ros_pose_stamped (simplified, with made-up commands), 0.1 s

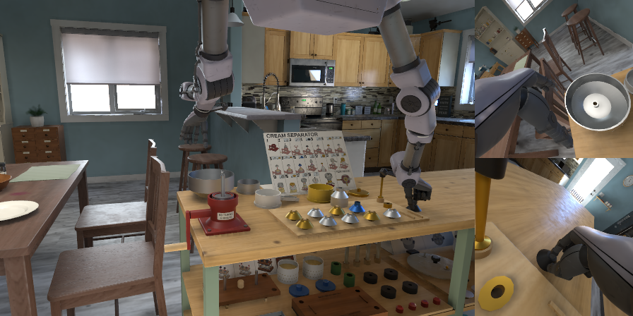R 114 -682 820, 0 -11 -99, 0 -99 11, 0, tips 15 41 124, 22 62 126, 5 44 68, -11 40 60, -27 38 55. L 641 -28 1046, 0 0 -100, -100 0 0, 96, tips 15 12 123, 26 -105 124, 5 -106 125, -16 -106 122, -40 -102 103. Base. Camera -555 540 1241, 83 -52 -19, -53 -85 0
right_pose: {position: {x: 0.1140, y: -0.6823, z: 0.8202}, orientation: {x: 0.999, y: 0.000, z: 0.000, w: 0.054}}
right_gripper: {position: 0.0000}
right_thumb: {thumb_x: 0.0147, thumb_y: 0.0415, thumb_z: 0.1239}
right_index: {index_x: 0.0218, index_y: 0.0620, index_z: 0.1258}
right_middle: {middle_x: 0.0050, middle_y: 0.0438, middle_z: 0.0683}
right_ring: {ring_x: -0.0114, ring_y: 0.0403, ring_z: 0.0604}
right_little: {little_x: -0.0272, little_y: 0.0381, little_z: 0.0548}
left_pose: {position: {x: 0.6414, y: -0.0275, z: 1.0462}, orientation: {x: 0.707, y: -0.707, z: 0.000, w: 0.000}}
left_gripper: {position: 0.0960}
left_thumb: {thumb_x: 0.0150, thumb_y: 0.0120, thumb_z: 0.1231}
left_index: {index_x: 0.0259, index_y: -0.1054, index_z: 0.1244}
left_middle: {middle_x: 0.0050, middle_y: -0.1062, middle_z: 0.1253}
left_ring: {ring_x: -0.0161, ring_y: -0.1063, ring_z: 0.1217}
left_little: {little_x: -0.0397, little_y: -0.1020, little_z: 0.1032}
base: {forward: 0.0000, left: 0.0000, turn_left: 0.000}

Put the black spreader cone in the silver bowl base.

right_pose: {position: {x: 0.1128, y: -0.6804, z: 0.8339}, orientation: {x: 0.999, y: 0.001, z: -0.001, w: 0.053}}
right_gripper: {position: 0.0002}
right_thumb: {thumb_x: 0.0151, thumb_y: 0.0455, thumb_z: 0.1229}
right_index: {index_x: 0.0209, index_y: 0.0568, index_z: 0.1244}
right_middle: {middle_x: 0.0050, middle_y: 0.0438, middle_z: 0.0671}
right_ring: {ring_x: -0.0114, ring_y: 0.0408, ring_z: 0.0598}
right_little: {little_x: -0.0271, little_y: 0.0381, little_z: 0.0547}
left_pose: {position: {x: 0.6412, y: -0.0271, z: 1.0460}, orientation: {x: 0.707, y: -0.707, z: 0.000, w: 0.000}}
